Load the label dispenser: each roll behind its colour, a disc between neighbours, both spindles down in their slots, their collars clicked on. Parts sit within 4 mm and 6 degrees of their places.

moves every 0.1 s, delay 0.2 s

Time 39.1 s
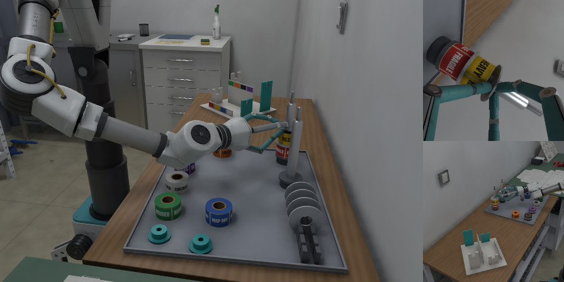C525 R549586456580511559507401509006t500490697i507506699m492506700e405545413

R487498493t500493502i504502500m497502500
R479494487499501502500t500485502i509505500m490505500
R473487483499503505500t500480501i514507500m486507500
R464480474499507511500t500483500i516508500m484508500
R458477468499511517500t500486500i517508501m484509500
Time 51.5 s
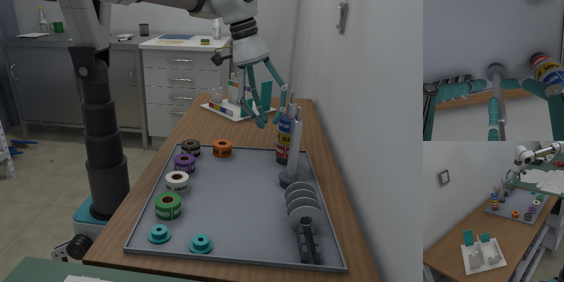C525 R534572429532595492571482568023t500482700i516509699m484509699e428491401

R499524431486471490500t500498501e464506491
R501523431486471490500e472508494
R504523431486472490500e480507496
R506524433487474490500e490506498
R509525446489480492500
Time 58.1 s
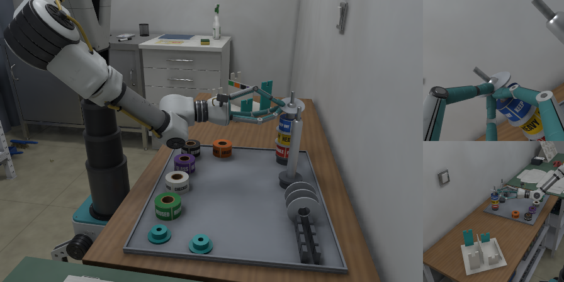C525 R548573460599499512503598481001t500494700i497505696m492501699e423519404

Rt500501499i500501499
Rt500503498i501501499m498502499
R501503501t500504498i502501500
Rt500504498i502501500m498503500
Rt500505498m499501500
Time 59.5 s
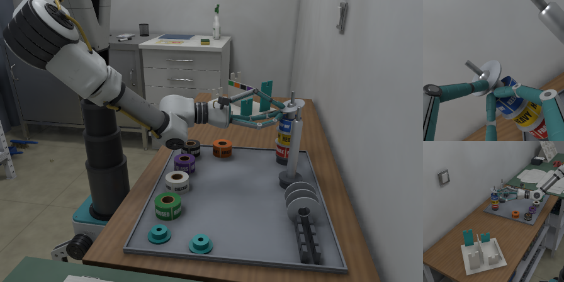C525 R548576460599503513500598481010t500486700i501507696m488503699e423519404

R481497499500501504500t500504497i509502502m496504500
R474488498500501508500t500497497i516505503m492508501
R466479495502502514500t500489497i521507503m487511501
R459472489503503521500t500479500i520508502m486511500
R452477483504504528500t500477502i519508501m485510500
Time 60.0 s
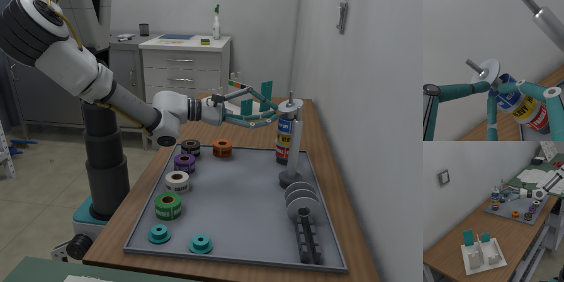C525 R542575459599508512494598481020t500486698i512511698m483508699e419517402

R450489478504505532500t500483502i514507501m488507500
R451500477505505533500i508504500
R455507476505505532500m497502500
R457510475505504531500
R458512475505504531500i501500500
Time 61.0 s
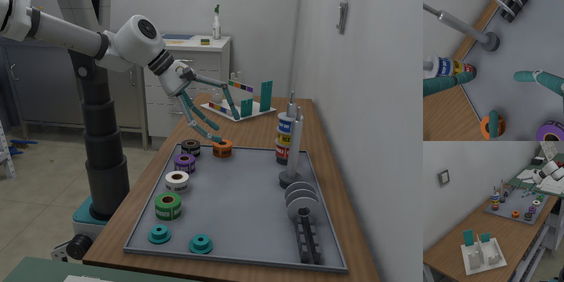C525 R506580437563577506423563496070t500458700i536521700m464521700e384494394

R454519473505505536500
R456521473505504535500
R464524478504504529500
R474525484503503521500
R485519491501502513500
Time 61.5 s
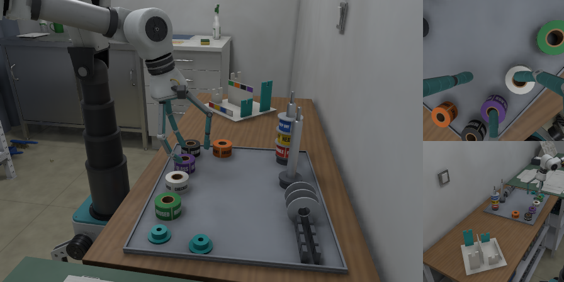C525 R485589425522597509402521505070t500458700i536521700m464521700e385492394

R492511496
hold
hold
R499499501500500500500
hold
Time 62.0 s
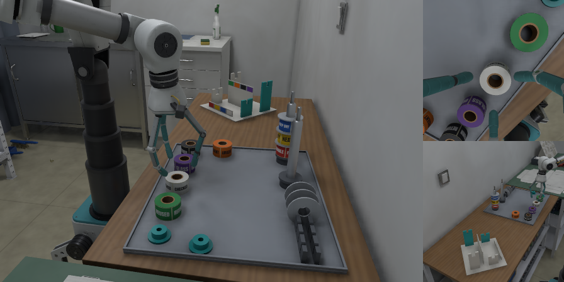C525 R479596422507599510400506507070t500458700i536521700m464521700e390493394

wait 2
R500508502
R500518502
R500526502
R500528501t500503500i497499500m503498500e511501499
R499525501t500505500i495498500m504497500e509501500
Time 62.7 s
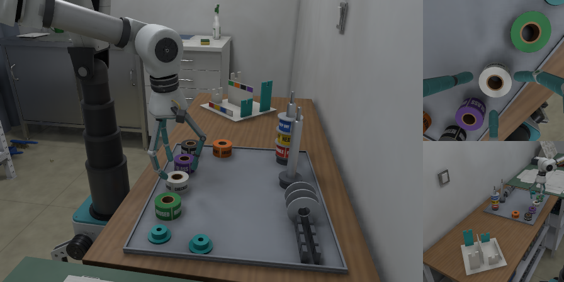C525 R479599422507599510400506507070t500458700i536521700m464521700e391493394

R499518501t500505500m504497500
R499511500t500505500i496497500m505497500
R499505501t500505500i496497500m505498500
Rt500505500i495497500m505498500
Rt500505500i495497500m501500500
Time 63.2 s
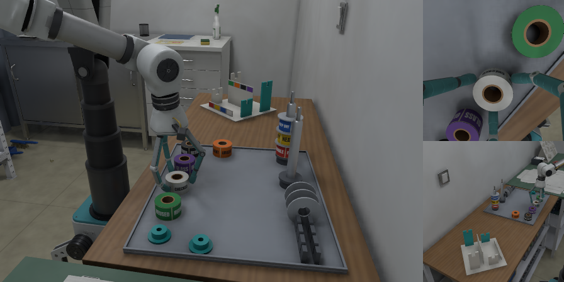C525 R479608422507599510400506507058t500465700i531518700m469517700e394494394

Rt500501500i498499500m502499500
Rt500506498i493496498m508495498
Rt500510497i487492496m515491496
Rt500513497i483490495m518490495
R499490501
R499475501i484491496
R504457504m516490496
R513445508
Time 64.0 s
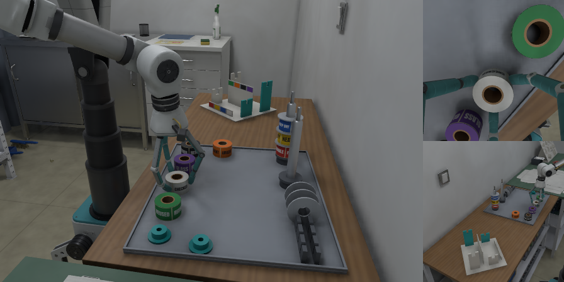C525 R479608422507599510400506507051t500469699i528516699m472517699e395494394

R526442515
R540447521
R549452526
R554456528
R555457529
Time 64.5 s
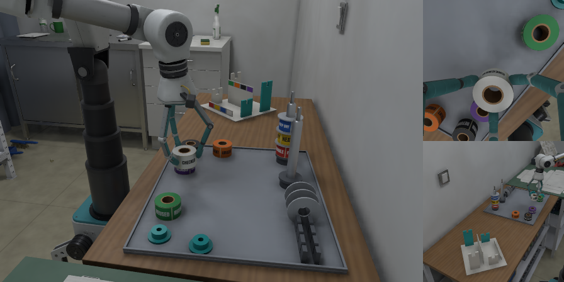C525 R486589425507599510400507507051t500469699i528516699m472516699e396492394

R555458530e556486511
R555457530
R555457530
R554457529
R555457529
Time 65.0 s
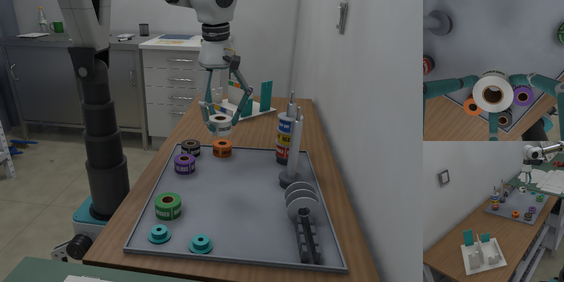C525 R508572437507599510400506507051t500469699i528516699m472516699e418488397

R555459529
R557463531e556485532
R559470532e557486537
R562477533e557489542
R558486531e551494542
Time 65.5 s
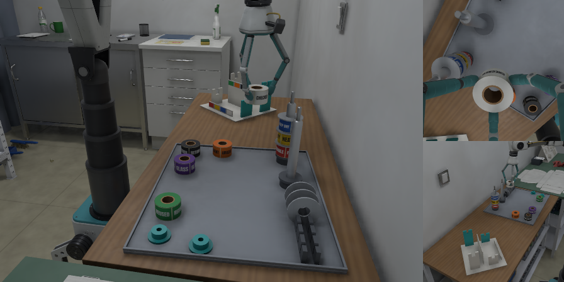C525 R531556448506599510400506507051t500469699i528516699m472516699e440481407

R549494527e544498539
R534499519
R519500511
R507499505
hold
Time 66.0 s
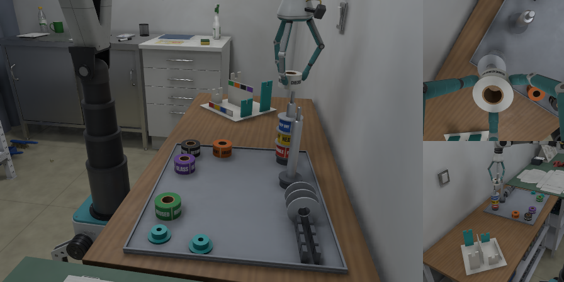C525 R553551460506599510400505507051t500469699i528516699m472516699e460478424

hold
hold
R500510501
R501521500
R500530500499500501500
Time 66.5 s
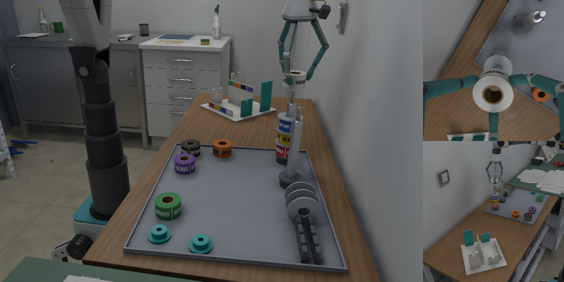C525 R555551460507599510400506507051t500469699i528516699m472516699e462478425

R500530501
R499525502
R499519502
R499519501
R499522501e501510501
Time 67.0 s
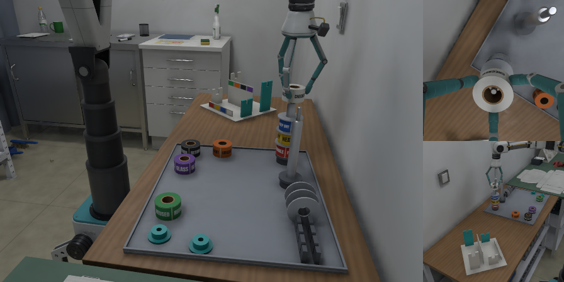C525 R556561460506599509400505507051t500469699i528516699m472516699e463483426

R499523501e502509502
R499521501t500509498i488493497m513493497
R499513501t500503499i496498499m504498499
Rt500499500i501500500m499500500
Rt500499500i501501500m499500500
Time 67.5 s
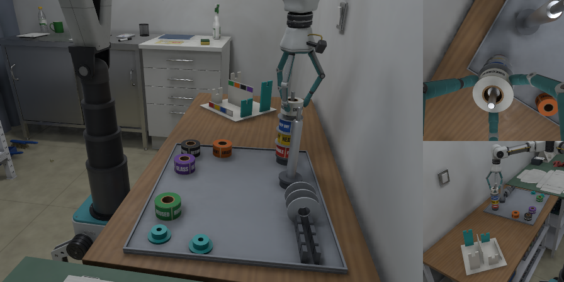C525 R556570460506599509400505507051t500469699i528516699m471517699e463487426

Rt500498500i502501500m499501500
Rt500498500i502501500m498501500
Rt500494500i505503500m495503500
Rt500493500i506503500m495503500
hold
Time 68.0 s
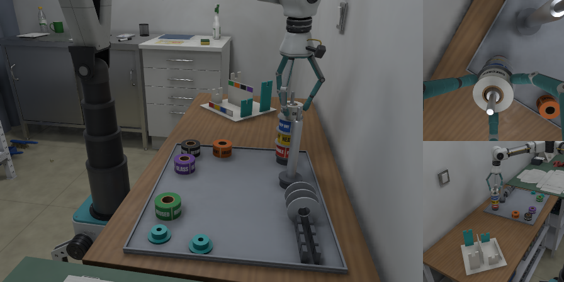C525 R556572460506599509400505507058t500466699i530518699m469518700e463488426

hold
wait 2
R498484500
R497468498t500502500i498499500m502498500
R492451493500502500500t500508500i493496500m507496500
R485447487500504500500t500511500i490494500m510494500
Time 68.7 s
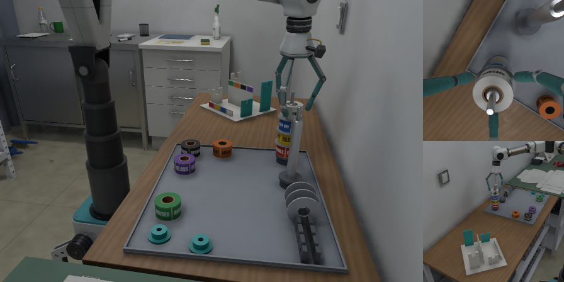C525 R555572460506599509400505507069t500459699i536521699m464521699e463487426

R473463476500509501500t500503500i495497499m505498499e475483477
R463485465500514502500t500507499i490494498m510494498
R455506457499518502500t500503500i498499500m502499500
R452516455499520502500i496498500m504498500
R451521455499521502500i502501501m498501501
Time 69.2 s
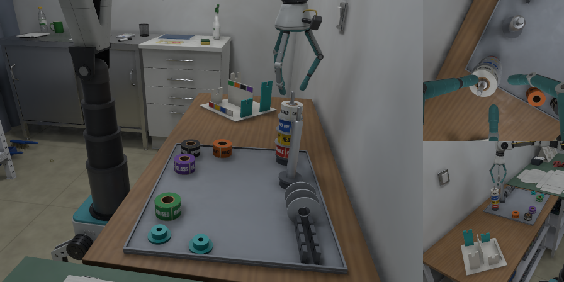C525 R549556453507599509401505515049t500468699i526515699m474515699e456481419

R451523456500521502500e453509470
R452523456500521502500
R452523456499521503500
R451523456499521503500
R452523455499521502500
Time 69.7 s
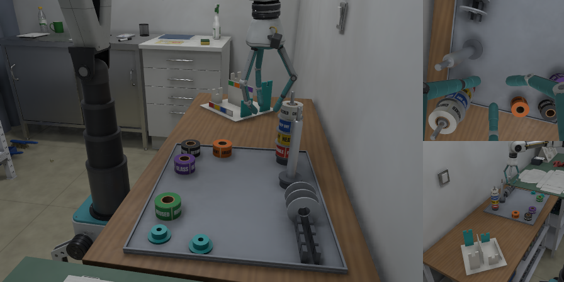C525 R530564434507600506409503542044t500471699i524514699m475514699e437484405

R451523455499520502500
R451523455499520502500
R451523455499521502500
R452524456499521502500
R452523455499521502500
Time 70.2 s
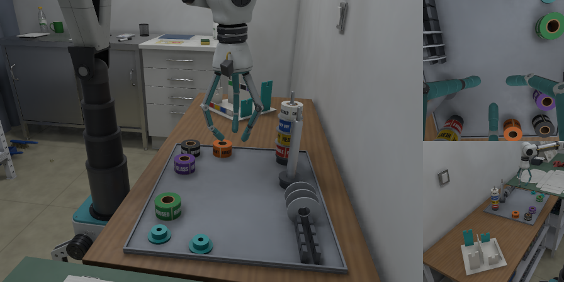C525 R511574415505600504425501566044t500471699i525514699m475514699e417488397

R452523456499521502500
R452523455499521502500
R452523455499520502500
R453524456499520502500
R455526458499519502500
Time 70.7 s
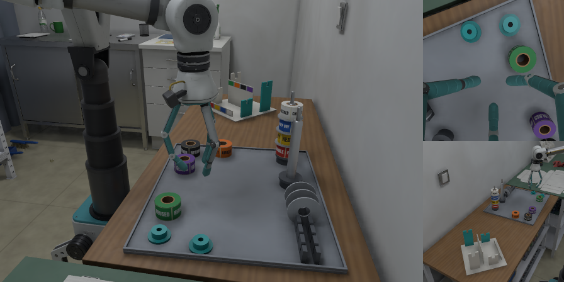C525 R492584396503600502448500585044t500471699i525514699m475514699e400491394

R464527467499515502500
R475527478499511501500
R486519489
hold
R497503499
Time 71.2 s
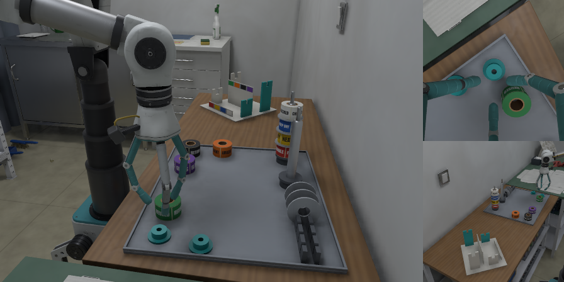C525 R476595380500600500470500595044t500471699i525514699m475514699e389492394

hold
hold
hold
hold
R500507502
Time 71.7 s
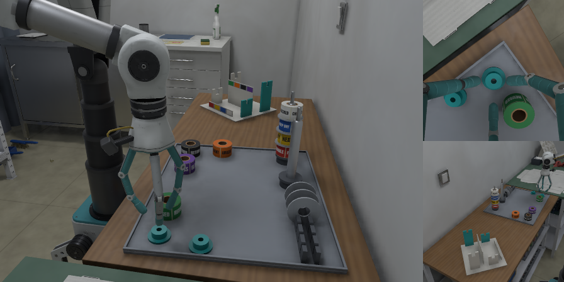C525 R475599378500600500472500596044t500471699i525514699m475514699e389492394

R500517502
R500526502
R499528501t500502500i498499500m502499500
R499524501t500504500i496498500m504498500
R499518501500500500500
R499511501t500504500i496498500m504498500
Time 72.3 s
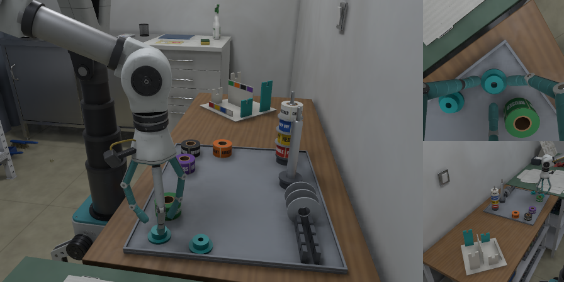C525 R475606379500600500472500596043t500472699i524514699m476514699e392494394

Rt500504500i496498500m504498500
Rm504498500
Rt500504500i497498500m504498500
Rt500504500i496498500m504498500
Ri501500500m499500500
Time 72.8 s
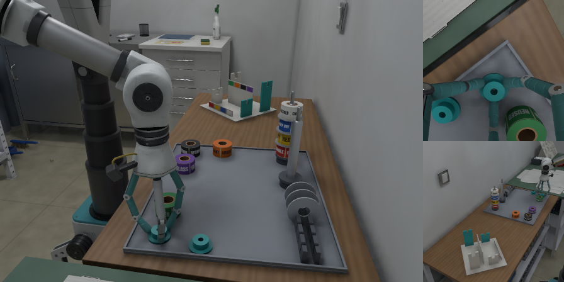C525 R475611378500600500472500596031t500478699i519511699m481511699e394495394

Rt500501500i497498499m504498499
Rt500507497i489493496m512493496
R499491502t500513495i481488493m520488493
R499477502t500515495i479488492m521488492
R504460505500498500500
R511448511500494500500m519488492
R523446520500488500500
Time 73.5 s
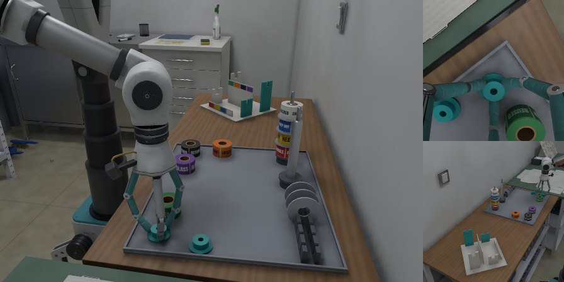C525 R475609378500600500472500596025t500482698i517510699m484510699e393494394

R534453530500482500500
R543460537500478500500
R548465541500476500500
R549467541500475501500
R549467542500475501500e547496506
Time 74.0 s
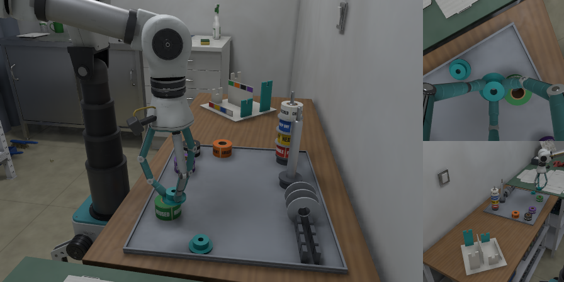C525 R484590386501600500456500590025t500482698i517510699m484510699e395492394

R549467541500475500500e546492507
R549467542500475500500e548493510
R548467542500475500500e549494512
R549467542500474500500e550493515
R549467542500474499500e551490517
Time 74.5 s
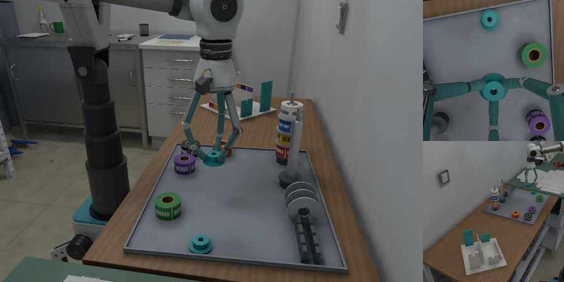C525 R504578403500600500428500569025t500482698i517510699m484510699e413491396

R549467542500475499500e551490520
R549467542499475499500
R548467542499475500500
R548469544500476499500
R547473546500478500500
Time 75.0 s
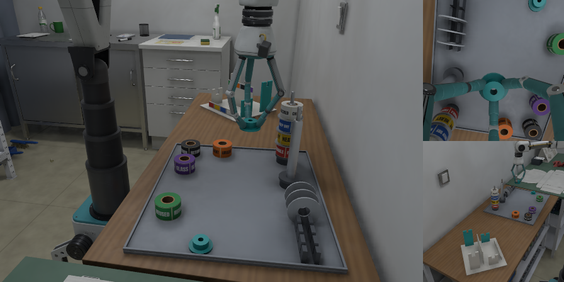C525 R524565419500600500408500540025t500482698i517510699m484510699e433487403

R544479550500481500500
R541485555500486499500
R535491554500490499500
R526496548e532497529
R517499535i481488493m518487493e523497522
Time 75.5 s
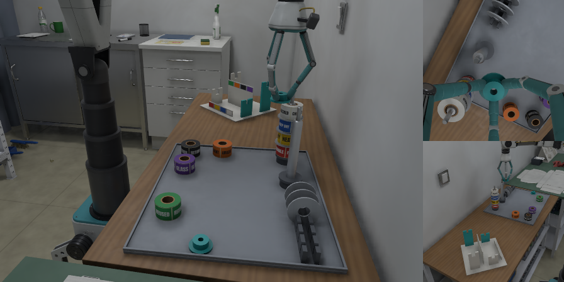C525 R543555438500600500401500511025t500482698i517510699m484510699e453484417

hold
R503500509
hold
hold
R499498501
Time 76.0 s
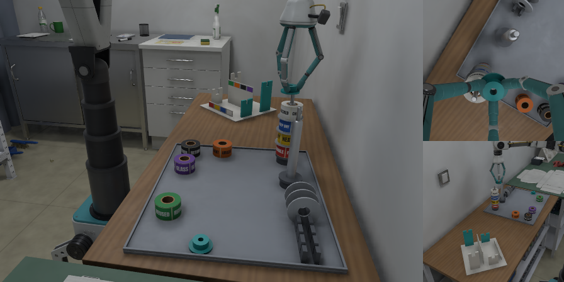C525 R551555451500600500400500507025t500481698i516510699m484509699e462483425

R499498503
R503499510
R507500518500500501500
R511500525
R512501527500500502500
R509502522
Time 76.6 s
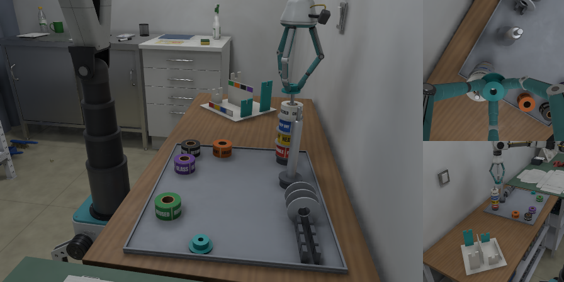C525 R552555453500600500400500507025t500481698i516510699m484509699e463483426

R504504514
R501505507
R499506503
R499507502i482487493m519488492
R499508502
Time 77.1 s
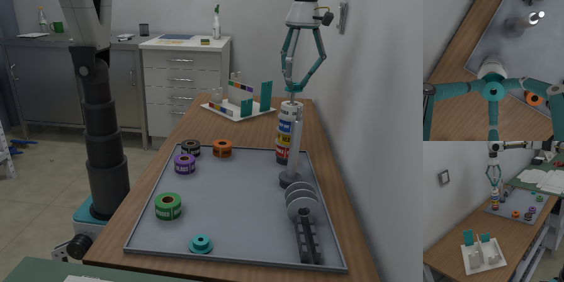C525 R555557460498600500400498507025t500481698i516510699m484509699e468484432

hold
hold
hold
hold
R499508501t500524491i470481486m530481486
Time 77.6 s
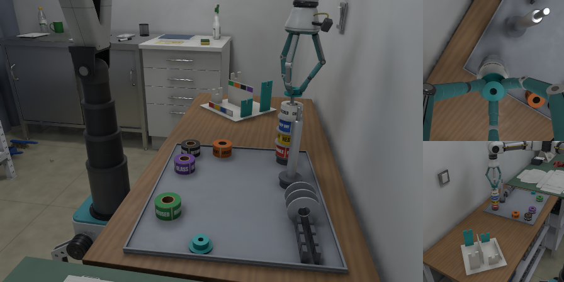C525 R555560461498600501400498507025t500481698i517509699m484509699e468485432

R499517501t500534486i459475478m541475477e501508501
R499521501t500534485i458475477m542474476e502508502
R499519501
R499515501i459474477
R499513501i459473477
R499513501
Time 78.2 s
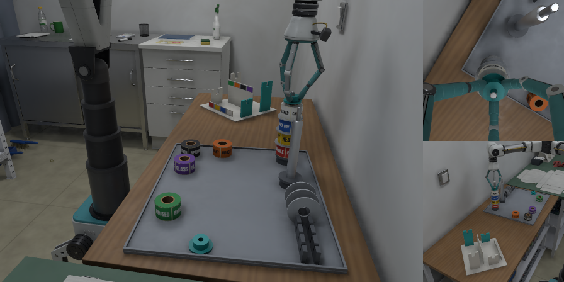C525 R555565461498600501400498507023t500483698i516510699m485510699e468487432

R499512501
R499507501i458475477m542475477
R499502501
R499497501
R499493501
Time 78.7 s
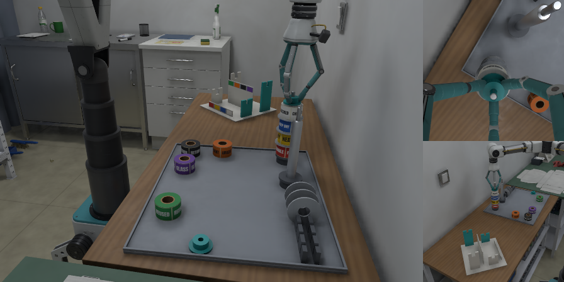C525 R555566461499600500400499507023t500482697i516510698m485509698e469488433

R498492501
hold
hold
hold
R499495502
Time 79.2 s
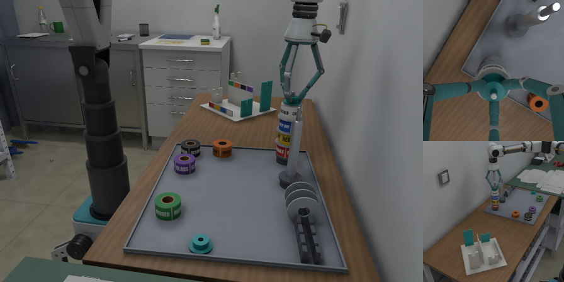C525 R555565460498600501400498507023t500482697i515510698m485510698e468488432

hold
hold
R499499502
R499502502t500526490i468480484m533480484
Rt500509497i488493496m512493496
Rt500499500i501500500m499500500
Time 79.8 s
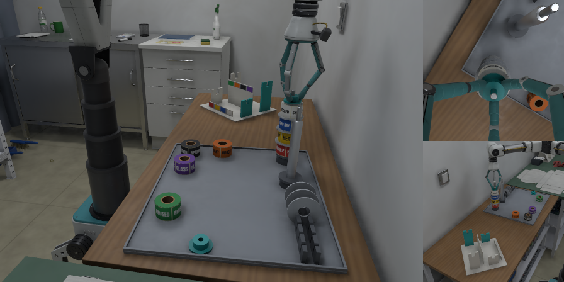C525 R555565461498600501400498507023t500482697i515510698m485510698e468487432

Rt500499500i501501500m499501500
Rt500499500i501501500m499501500
Rt500498500i501501500m499501500
Rt500495500i505503500m495503500
Rt500493501m494503500
Ri505502500
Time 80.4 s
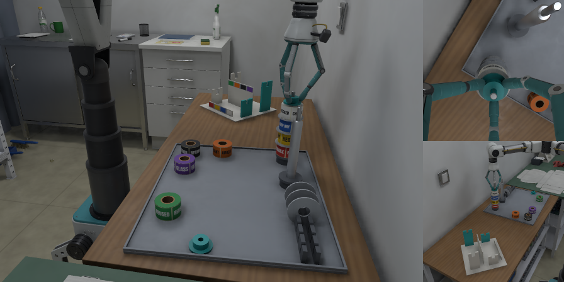C525 R555565461498600501400498507030t500479698i518511699m482511699e468488432

hold
Rt500499501
hold
hold
R498484501m499500500
R495471498t500497500i503501501m497501501
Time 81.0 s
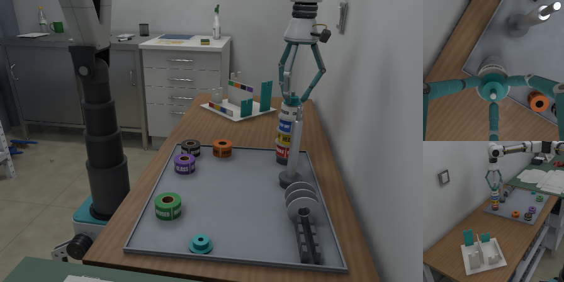C525 R555565461498600501400498507043t500472700i524514699m476514699e468488432

R482473487501502498500t500491500i508504501m492504501
R465488475503505497500t500487500i512507500m489506500
R452506464504507496500e447503446
R446515459505508495500
R444520459505508495500i501501500m498501500
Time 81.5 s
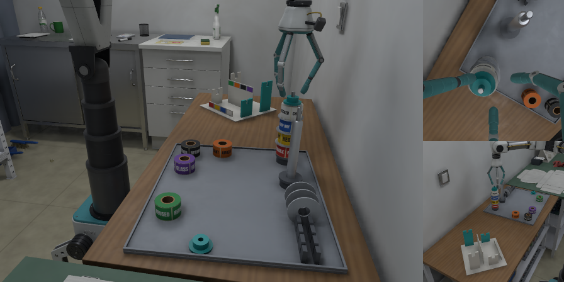C525 R550559456501600502400501510064t500461700i534519700m467519700e463485426

R444521459505509495500
R443523460505509495500
R444523460505509495500e428508465
R444523460505508495500e429506471
R444522459504508495500
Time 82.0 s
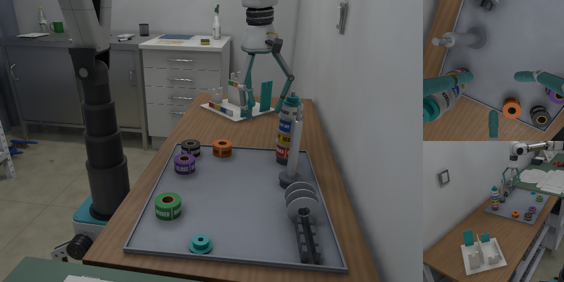C525 R528568439509599508403507522070t500458700i536521699m464521700e437489405

R443523459504508496500
R443523459504508495500
R444523459505508495500
R444522459505508495500
R444522459505509495500
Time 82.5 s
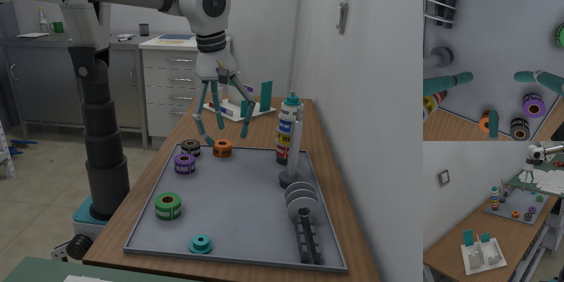C525 R507577422517598513406512533070t500458700i536521699m464521700e408492395

R444523459504509495500
R445524459504508495500
R448526462504508495500
R458527470503506496500
R470527480
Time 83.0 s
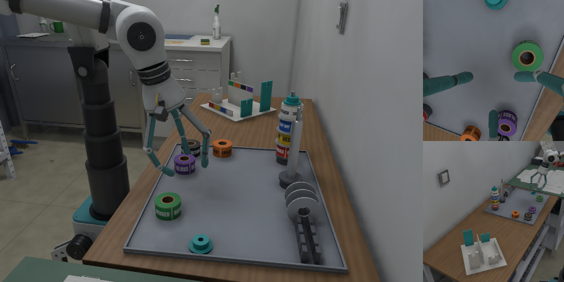C525 R485587405526595517412516545070t500458700i536521699m464521700e381490394

R484519489501502499500
R493510496
R497503500500501500500
hold
hold
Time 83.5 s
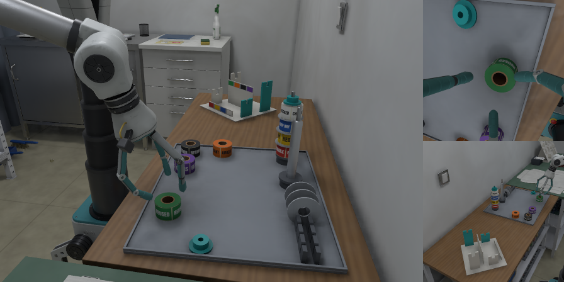C525 R476596398529594518415517549070t500458700i536521699m464521700e371489395

hold
R499508501
R499518502
R499526502
R500528501t500503500i498499500m502499500
R499525501t500505500i496497500m504498500
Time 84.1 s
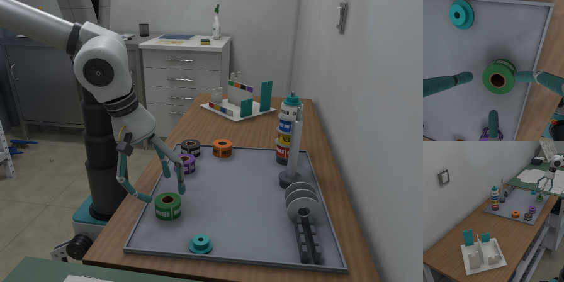C525 R476598398529594518415517550070t500458700i536521699m464521700e372489395

R499519501t500505500
R499511501t500505500i496497500m504497500
Rt500505500i496498500m504497500
R499501502t500505500i496498500m504497500
Rt500499500i496498500m501500500
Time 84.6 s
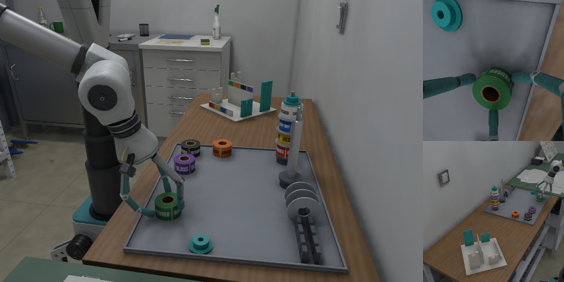C525 R476608397529594518415517550061t500464700i532518699m468519700e377491395

Rt500499500i496498500
Rt500505499i496498499m505497499
Rt500512498i491495498m511494498
Rt500516496i485492496m517490495
Ri485491496
R499496502m516489496
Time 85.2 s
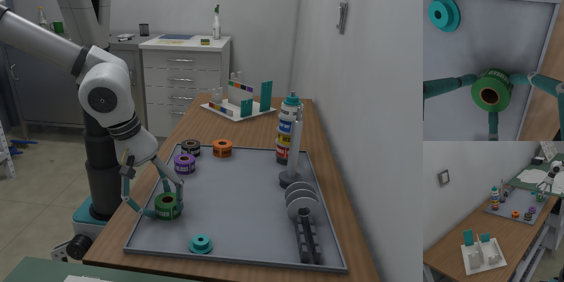C525 R476608398529594518415517550055t500466700i528516699m470517700e377491395

R499483502i485491496
R501467502
R508451505500502499500
R517443509500505500500
R531444515500510500500
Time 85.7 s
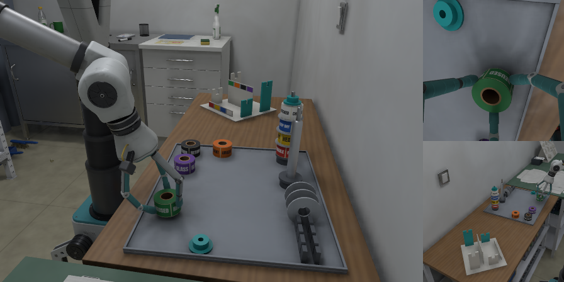C525 R476605398529594518415517550053t500468699i528517699m471518699e375490395

R543449520500513500500t500512498m515488496
R550454523500515500500
R554456525500516500500
R554456525500517500500
R554456525500517500500
